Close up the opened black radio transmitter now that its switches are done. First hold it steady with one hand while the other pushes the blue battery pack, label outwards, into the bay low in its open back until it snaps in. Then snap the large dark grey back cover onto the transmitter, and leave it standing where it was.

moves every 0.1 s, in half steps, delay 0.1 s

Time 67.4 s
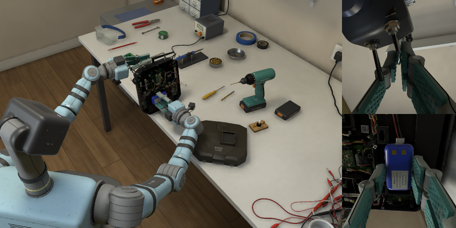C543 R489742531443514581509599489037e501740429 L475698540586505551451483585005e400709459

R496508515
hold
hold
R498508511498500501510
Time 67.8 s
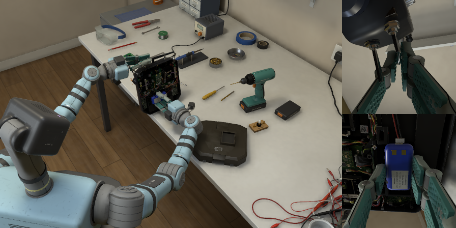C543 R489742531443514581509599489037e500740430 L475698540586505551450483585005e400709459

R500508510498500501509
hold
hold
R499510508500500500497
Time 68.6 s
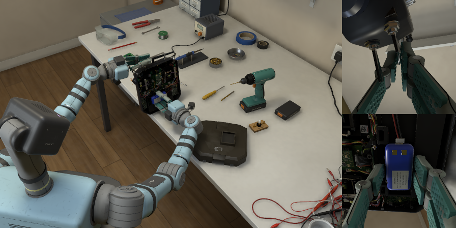C543 R489742531443514581509599489043e500740430 L475698540586505551451483585005e400709459

R511504494
R517502490498500501503
R516504488498500501500
R509504496
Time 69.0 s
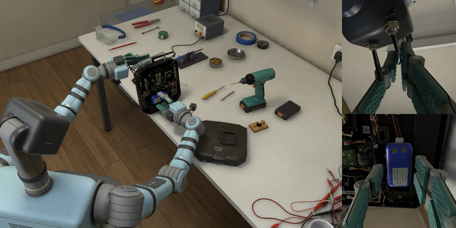C543 R491742528444515581509599488046e502742427 L475698540586505551451483585005e400709459

L505532504
R504506505
hold
hold
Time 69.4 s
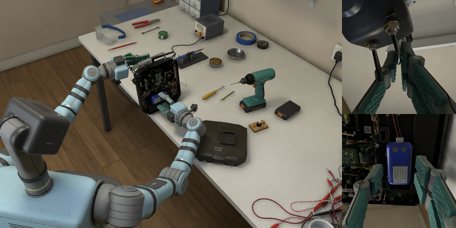C543 R491741528443514581508599488046e503742426 L475698540586505551451483585005e400709459

hold
L506532505
R502506506
R502506506498500501468
hold
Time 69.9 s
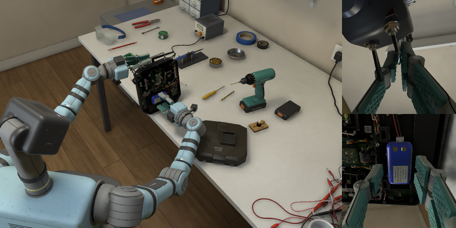C543 R491741528443514581508599488046e503742426 L475698540586505551451483585005e400709459

hold
hold
hold
hold
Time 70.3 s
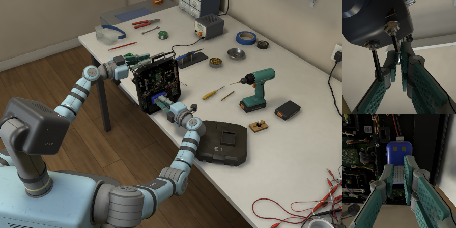C543 R491741528443514581508599488014e503742426 L475698540586505551451483585005e400709459

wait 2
R502508509
R500508513
R498508514
R496508515
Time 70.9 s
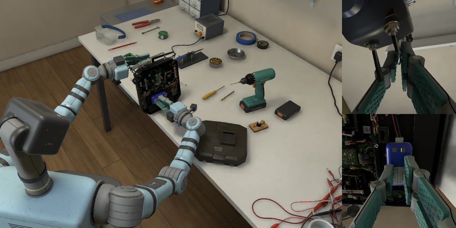C543 R491742529443514581508599488014e502742427 L475698540586505551451483585005e400709459

R496506515
R496506515
R496506515
L506532505
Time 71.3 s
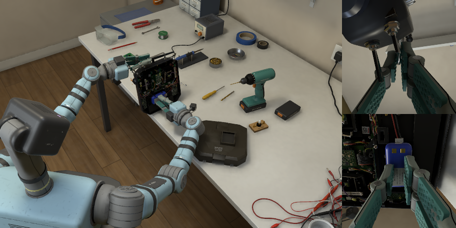C543 R490742530443514581508599488014e502741428 L475698540586505551451483585005e400709459

hold
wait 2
R495506516
hold
hold
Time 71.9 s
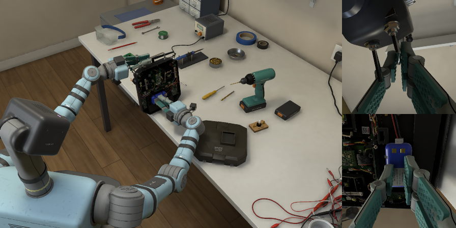C543 R490742530443515581508599488014e502741429 L475698540586505551450483585005e400709459

R502504503
R513502490498504501500
R535502477490510507500
R556498471481516511500 L507532502
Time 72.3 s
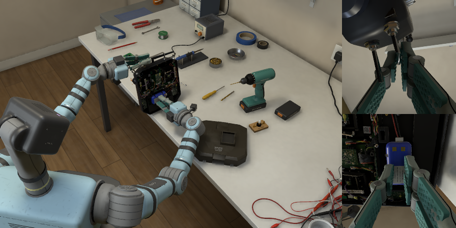C543 R492741528445515582507599486014e502742427 L475698540586504551450484585005e400709459

R563498478472524516500 L508532501
R566498486465532521500
R566498491462536523500
R564498492462538523500
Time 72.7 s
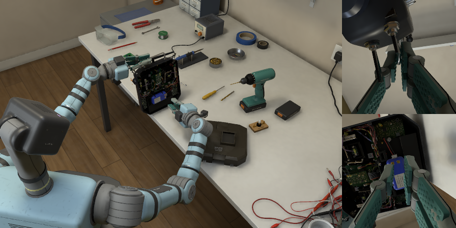C543 R505740522459528587490593466014e509745420 L475698540586505551451483585005e400709459

R564500492461540521500 L505532506
R563500491463540520500
R563502488463540520500
R561500485464540522500
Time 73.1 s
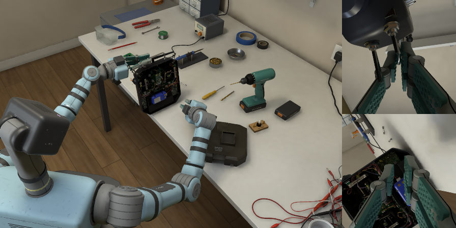C543 R518738518478547586463578449014e513741420 L475698540586504551451483585005e400709459

R560500480464542522500
R558500477464544519500
R557500476464544519500
R554500475464542519500
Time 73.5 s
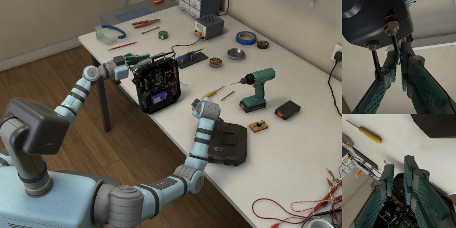C543 R530737513495565576436556447014e515735423 L475698540586504551451483585005e400709459

R551500472464542519500
R549498469464544519500 L507532502
R548498464464546519500
R546498461466544518500
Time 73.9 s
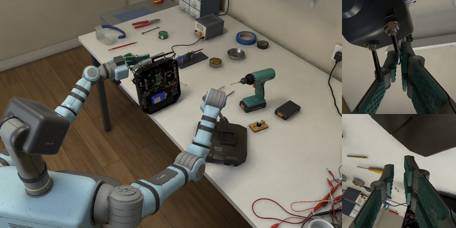C543 R541736505505582557414532460014e516725428 L475698540586504551451483585005e400710459

R542496456466544518500 L506532505
R540494453466544518500
R536494448466544518500
R536494444467546517500
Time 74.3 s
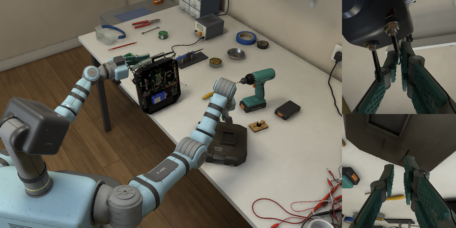C543 R550733493506595531401510489014e517708432 L475698540586504551451483585005e400709459

R530494446471542514500
R523494453474536512500
R519498466479528508500
R515500479486518505500
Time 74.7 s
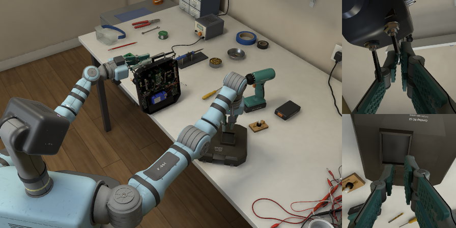C543 R554731483503599514401501513014e518699432 L475698540586504551451483585005e400709459

R508502491492510503500
hold
R502504506497500500500
hold
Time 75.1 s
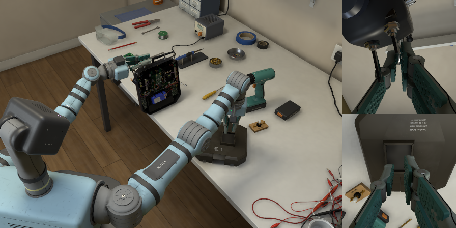C543 R555731480502600510402500519014e518693431 L475698540586504551451483585005e400709459

hold
R504506505500500500540
R504506505500500500540
R505506506498500501540
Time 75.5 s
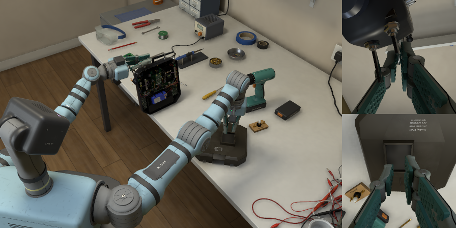C543 R555731480502599510402500519021e518694432 L475698540586504551451483585005e400709459

R502506506498500501540
R502506506500500500540
R505506506500500500521
hold
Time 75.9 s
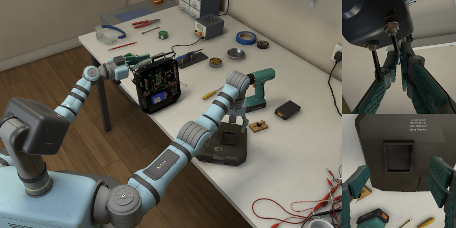C543 R555731480502599510402500519088e518694432 L475698540586504551451483585005e400709459

hold
R502506506
hold
R502508506
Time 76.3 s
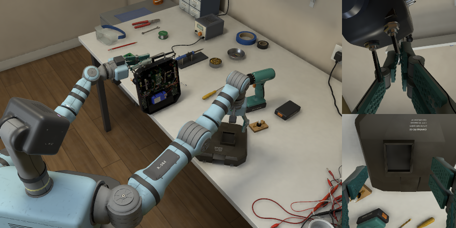C543 R555731480502599510402500519088e518694431 L475698540586504551451483585005e400709459

R503518508
R504530509
R504536509
R504538509
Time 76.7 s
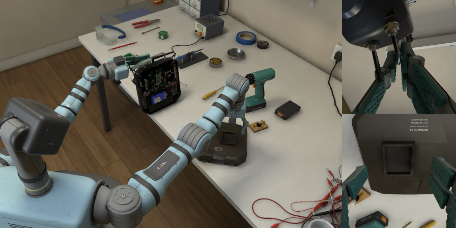C543 R556735480502600510402500519088e519697432 L475698540586504551451483585005e400709459

R504538509
R503536508
R503532508
R503530508
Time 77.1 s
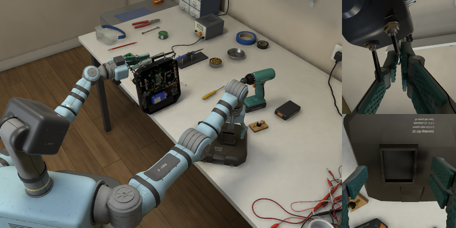C543 R556742481502600510402500519088e519701431 L475698540586504551451483585005e400709459

R503526508
R503522508
R503516508
hold
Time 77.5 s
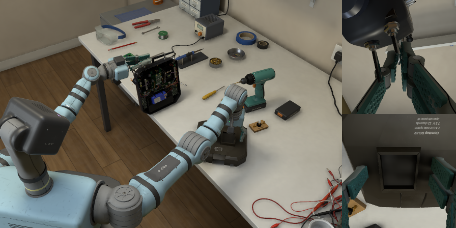C543 R556746481502600510402500519088e519704431 L475698540586504551451483585005e400709459

hold
hold
R502506506497500500460
R502506506497500500460
R504504505500500500460
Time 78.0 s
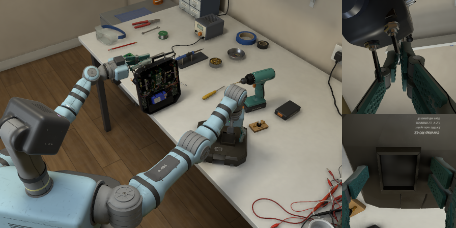C543 R556746481502600509402501519080e519704431 L475698540586504551451483585005e400709459

R504504505500500500460
R502510506498500501460
R502510506498500501490
R502510506498500501490
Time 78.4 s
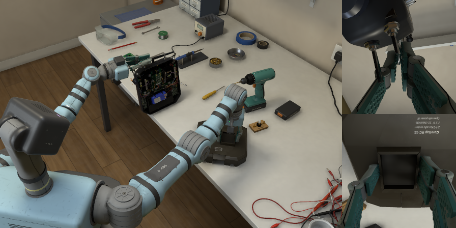C543 R556745481502600509402501519056e519704431 L475698540586504551451483585005e400709459

R502510506498500501490
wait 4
R504492505
R499474506501498502500
R486462515506492505500
R473462527510486510500
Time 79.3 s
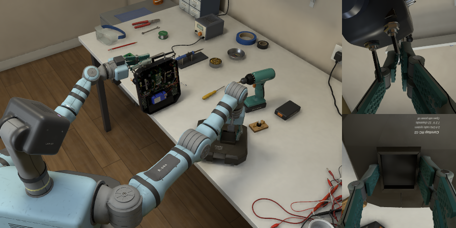C543 R556742481502599510402500518056e519702432 L475698540586504551450484585005e400709459

R463474540514482512500
R454486549521478515500
R454492552524478515500
R457490549525480514500
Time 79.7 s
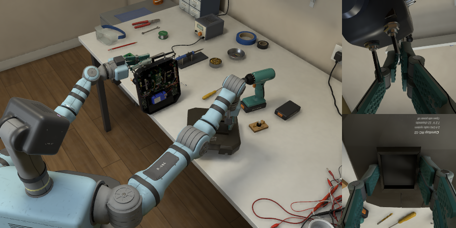C543 R547735488492597521400491504056e517700433 L475698540586504551450483585005e400709459

R461488549528482514500
R463486547530482513500
R466486545531484512500
R468488541533486511500
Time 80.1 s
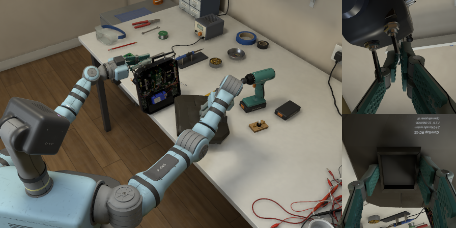C543 R537731499479589541402483485056e517706432 L475698540586504551450483585005e400709459

R471490539533486511500
R473492535533486511500
R472492533533486511500
R472494533534486509500
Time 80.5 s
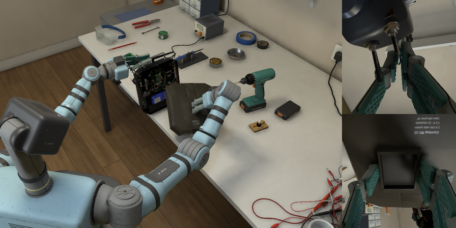C543 R531728505470577556405482473056e519713430 L475698540586504551451483585005e400709459

R474498532533486511500
R475498531533488511500
R476500528533488511500
R475502526533488508500
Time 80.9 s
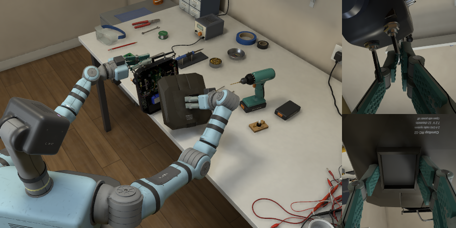C543 R524726511459559570410485460056e519720427 L475698540586504551451483585005e400709459

R471506529533490508500
R468512531533490511500
R465518531533492511500
R462524533533492511500
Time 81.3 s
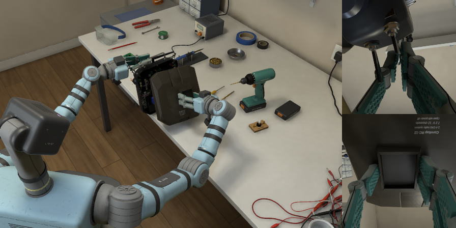C543 R517726517450537578414491449056e518728424 L475698540586504551451483585005e400709459

R464526532529494509500
R470524527525496507500
R478518521519496506500
R486516515511496504500
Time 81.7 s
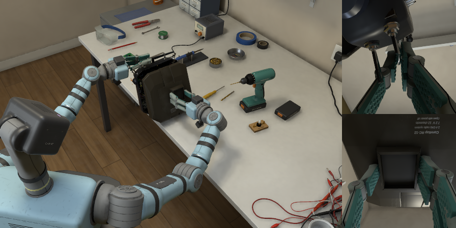C543 R509729522444515581417499444056e514735424 L475698540586504551450484585005e400709459

hold
hold
hold
R500508513501500502500
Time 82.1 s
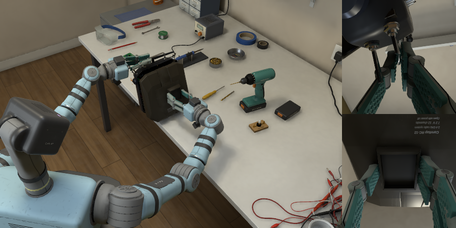C543 R506731523442510581418500442056e512735425 L475698540586504551450483585005e400709459

R494510519
R492510523501502504500
R492510523
R494508522500500503500
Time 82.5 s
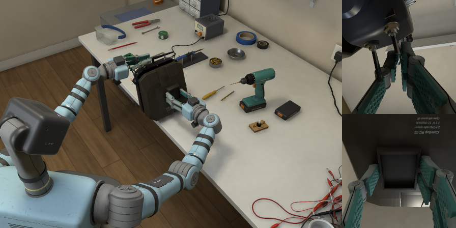C543 R505732526442508581418500442056e510734427 L475698540586504551450484585005e400709459

R496508518
R496508515
R498508514
R498508514
